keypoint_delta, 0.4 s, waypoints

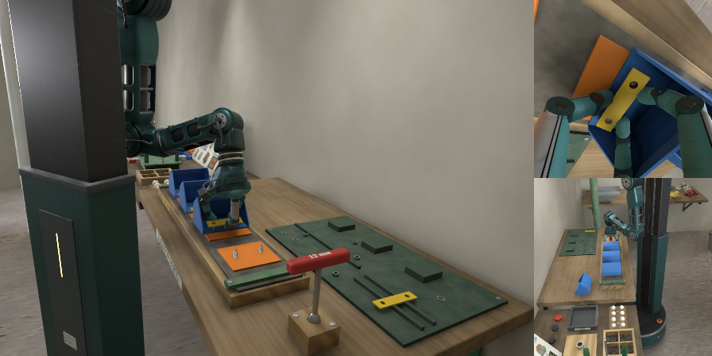R -93 328 811, -14 95 27, -44 -31 85, 34, tips 0 -22 152, 24 14 152, -23 13 153. Base. Camera 1242, 1 26 97, 100 -4 0

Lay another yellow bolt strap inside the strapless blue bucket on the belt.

R498501500500498505504501498t500501500i500499500m500499500 B500500500
